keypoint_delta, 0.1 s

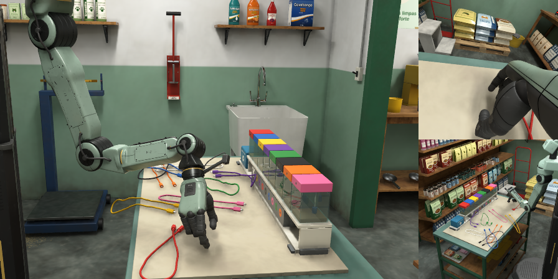R 13 543 1072, 33 94 1, -27 11 -96, 34, tips 22 22 131, 20 99 147, 7 52 90, -14 49 80. Base. Camera 595, 0 24 97, 100 -2 0

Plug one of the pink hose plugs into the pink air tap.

R524502563496503485499499505t500508497i502492485m500500500r500500500 B500500500
